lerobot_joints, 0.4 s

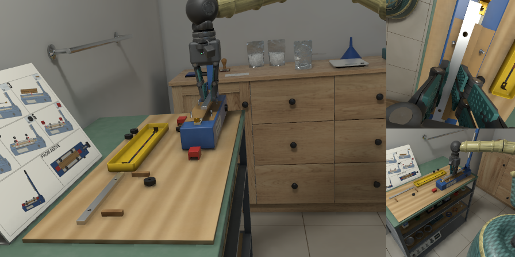R joints 125 36 61 95 118 81 -55, 774 -153 125, 0 1 -100, 97 26 1, 16. Torso joints 422. Base. Camera 331 887 353, 42 -87 -28, -91 -41 -10
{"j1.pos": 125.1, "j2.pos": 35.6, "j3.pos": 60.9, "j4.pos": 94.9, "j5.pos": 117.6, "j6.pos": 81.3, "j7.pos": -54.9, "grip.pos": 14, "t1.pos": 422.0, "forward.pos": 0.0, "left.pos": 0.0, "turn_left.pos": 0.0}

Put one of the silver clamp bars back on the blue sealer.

{"j1.pos": 125.2, "j2.pos": 37.4, "j3.pos": 60.1, "j4.pos": 96.3, "j5.pos": 116.7, "j6.pos": 81.3, "j7.pos": -55.5, "grip.pos": 8, "t1.pos": 422.0, "forward.pos": 0.0, "left.pos": 0.1, "turn_left.pos": 0.0}
